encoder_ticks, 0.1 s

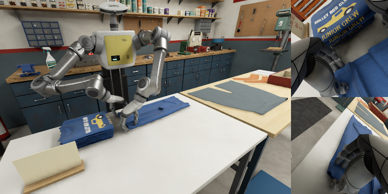R joints 23 54 -37 125 81 -64 -36, 475 -178 18, 0 9 -100, 0 100 9, 35, tips 14 26 134, 25 77 135, 7 77 135, -11 76 131. L joints 100 7 -138 67 28 23 78, 625 -179 17, 0 4 -100, 1 100 4, 35, tips 14 -25 134, 25 -77 136, 7 -76 136, -11 -77 132. Torso joints 720. Base. Camera 1194 -411 450, -79 46 -41, 51 86 -3
2311,2665,1626,3472,2968,1315,1634,35,14,26,134,25,77,135,7,77,135,-11,76,131,3183,2125,478,2808,2367,2312,2932,35,14,-25,134,25,-77,136,7,-76,136,-11,-77,132,720,0,0,2048

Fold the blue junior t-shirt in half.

2308,2663,1625,3467,2971,1318,1629,23,15,38,131,25,70,133,7,74,134,-11,71,131,3181,2123,475,2805,2367,2313,2932,24,15,-35,132,24,-71,135,7,-73,135,-11,-71,132,719,0,0,2048
